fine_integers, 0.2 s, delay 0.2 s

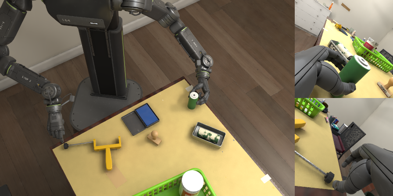R 513 -33 814, 31 14 -94, 91 23 34, 21, tips 12 16 104, 12 62 105, 6 36 62, -8 34 56, -18 33 50. L 238 516 805, 77 -60 -23, -62 -79 0, 34, tips 13 -15 105, 20 -62 105, 6 -62 105, -8 -34 55, -18 -33 49. Base. Camera 1068 397 2107, -52 -6 -85, -14 99 1
51275,-3318,81398,17977,23292,4546,2057,1249,1604,10419,1238,6203,10516,556,3639,6216,-826,3367,5553,-1764,3271,5002,23803,51566,80523,20681,-7180,16426,3443,1284,-1499,10469,2018,-6212,10527,556,-6193,10508,-846,-3354,5453,-1795,-3261,4949,0,0,0

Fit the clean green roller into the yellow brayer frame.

51829,-3059,81331,17980,23293,4555,2053,1251,1571,10420,1236,6110,10515,555,3645,6233,-830,3380,5518,-1740,3263,5006,23826,51549,81054,20677,-7179,16432,1763,1485,-4151,9736,1884,-4768,10216,447,-4938,10163,-846,-3354,5153,-1686,-3261,4674,8,-5,-1
